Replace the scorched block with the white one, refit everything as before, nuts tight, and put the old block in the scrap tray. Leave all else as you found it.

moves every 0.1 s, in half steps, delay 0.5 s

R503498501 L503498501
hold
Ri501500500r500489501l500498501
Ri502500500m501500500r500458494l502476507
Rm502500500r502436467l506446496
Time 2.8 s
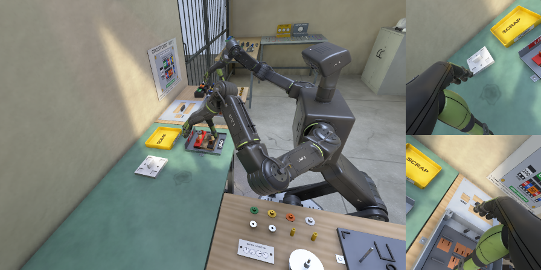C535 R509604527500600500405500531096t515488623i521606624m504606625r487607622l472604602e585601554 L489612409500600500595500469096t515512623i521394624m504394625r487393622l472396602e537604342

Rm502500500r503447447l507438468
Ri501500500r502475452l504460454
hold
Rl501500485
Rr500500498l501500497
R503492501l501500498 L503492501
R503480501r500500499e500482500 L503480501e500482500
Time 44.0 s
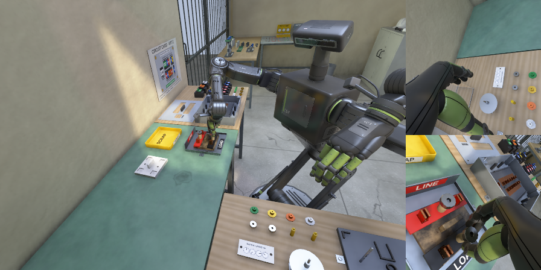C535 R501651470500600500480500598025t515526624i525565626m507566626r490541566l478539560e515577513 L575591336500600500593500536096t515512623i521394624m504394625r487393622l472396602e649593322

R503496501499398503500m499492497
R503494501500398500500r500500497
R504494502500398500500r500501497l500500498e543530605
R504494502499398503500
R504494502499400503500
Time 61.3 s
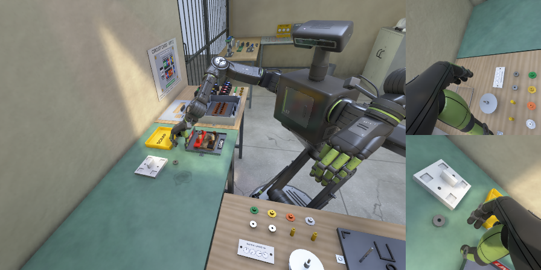C535 R460648446499600499404499530038t515520625i524573626m506573625r490541564l479539559e515573505 L575591336500600500593500536096t515512623i521394624m504394625r487393622l472396602e650593322

R547502560500582496500e499504510
R543508558500582496500e499504510
R534518547500584496500e496514505
R524520532501574497500
R514514515501542497500
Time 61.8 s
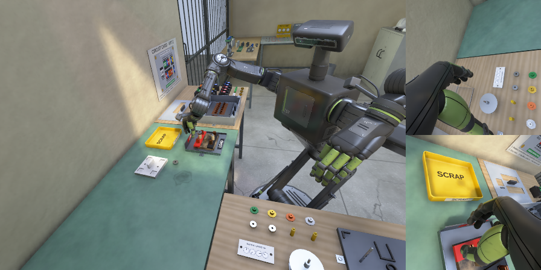C535 R472643462498600500453499588038t515520625i524573626m506573625r490540566l479539559e516571505 L575591336500600500593500536096t515512623i521394624m504394625r487393622l472396602e650593322

hold
hold
R502498503
R502502503
R501510502
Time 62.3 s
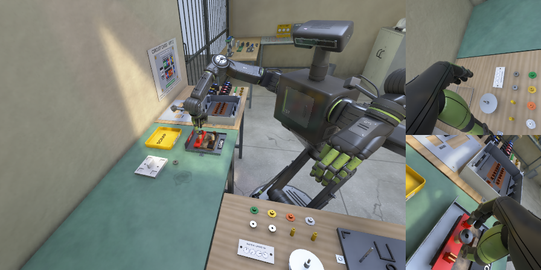C535 R482646474499600501526499597037t515521625i524573626m506573625r490540566l479539559e515573507 L575591336500600500593500536096t515512623i521394624m504394625r487393622l472396602e650593322

R500520500
R500522500
R501520502
hold
hold
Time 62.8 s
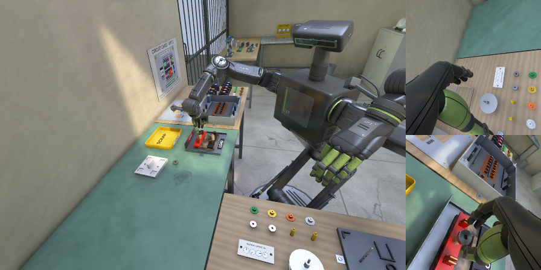C535 R482647475500600501531499595037t515521625i524573626m506573625r490540566l479539559e515574507 L575591336500600500593500536096t515512623i521394624m504394625r487393622l472396602e650593322

hold
Rt500506500i500493500m500495500
R501498502498498501500
R501500502498496501500i500492499m500495500
R501498502500496500500t500505500i500492499m500495500
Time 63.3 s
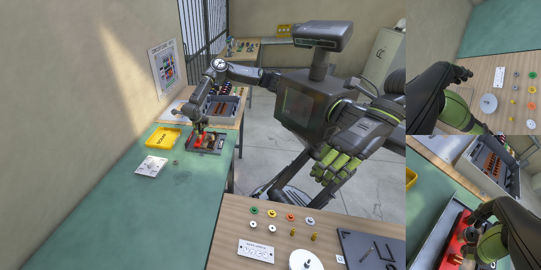C535 R482652474500600501531499595037t515521625i524573626m506573625r490540566l479539559e514577506 L575591336500600500593500536096t515512623i521394624m504394625r487393622l472396602e650593322

R501498502500494500500t500505500i500498499m500495500
R501498502500490500500t500500499m500495500
R501498502500480500500t501507498i499495499m500497499
R501498502500464500500t501517495i498489497m499493497r500501498l500501498
R500498500498436501500t502523493i498486496m499491495r500500497l501500497e509478518
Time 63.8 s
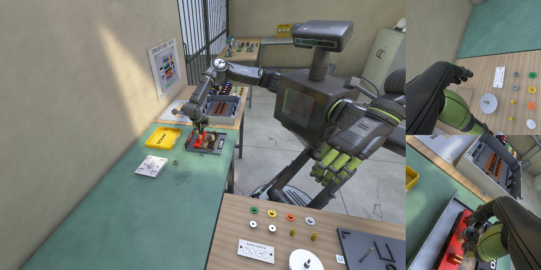C535 R482652474500600500529500596027t515526625i524566626m506568625r490540566l479539559e514576507 L575591336500600500593500536096t515512623i521394624m504394625r487393622l472396602e650593322

R502498499498412501500t501520494i498488496
R503496501500400500500r500500497l501501497e511492556
R503496501500398500500t501521493i497487496m501490496r500500497l501500498e511514578
R503496501498398501500t501524492i497485496m500489496l500500498e516524591
R503494501498400501500t501526491i497484495m500487495r500500497l500500498e524530596
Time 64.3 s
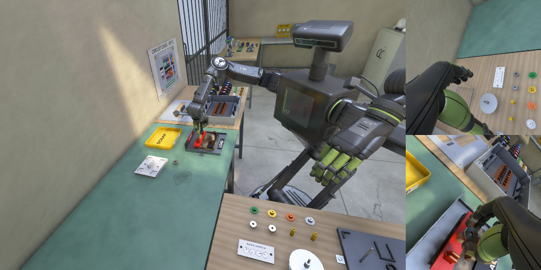C535 R482652475500600501513499599023t516527624i524565626m506565626r490540565l479539559e514575508 L575591336500600500593500536096t515512623i521394624m504394625r487393622l472396602e650593322

R504494502499398503500l500500498
R504494502499398503500t501523492i498485495m500488495r500501497l500501498e543538605
R504494502501400502500t502526490i497484494m500487494l500501498
R502494503501400502500r500501498
R502494503498408501500l500501499
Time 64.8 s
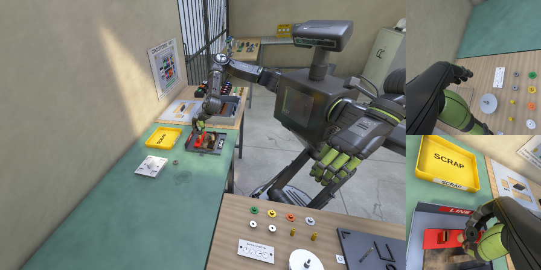C535 R482652474500600500429500571021t516529624i524565626m506565625r490540561l479539555e518575525 L575591336500600500593500536096t515512623i521394624m504394625r487393622l472396602e650593322

R503494505498418501500t501525490r500501499l500501499
R502494503500424500500e527502528
R500494504500430500500
R500494504500434500500t501524491i498482494r499501499
R500494504500436500500
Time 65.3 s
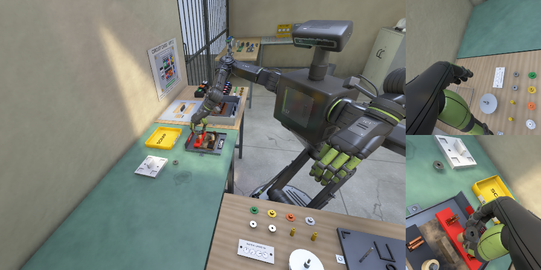C535 R483653474500600501404500473021t515530624i524565626m505566625r490541557l478541552e529584550 L575591336500600500593500536096t515512623i521394624m504394625r487393622l472396602e650593322

R499494506500436500500
R499494506499434498500
R500496504501428497500
R500496504501418497500
R499496506501410497500
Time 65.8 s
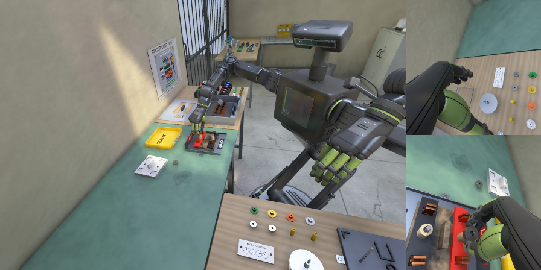C535 R483652475500600501443500418021t515530624i525565626m505566625r490542556l478541551e536587558 L575591336500600500593500536096t515512623i521394624m504394625r487393622l472396602e649593322

R499496506501404497500
R500498504501398497500e445506419
R500498504501398497500
R500498504502398499500e455500408
R502498503502396499500
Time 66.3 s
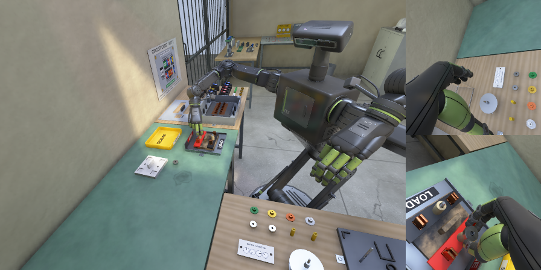C535 R483652475500600500510500401020t515530624i525565626m505566625r489542556l478542551e530591552 L575591336500600500593500536096t515512623i521394624m504394625r487393622l472396602e649593322

R502498503502398499500
R502498503502398499500e477498420
R501498502502398499500t502516495i497489496m501489496r500501500
R501498502502398499500t502517495m501490496e491486444
R501498502502408499500
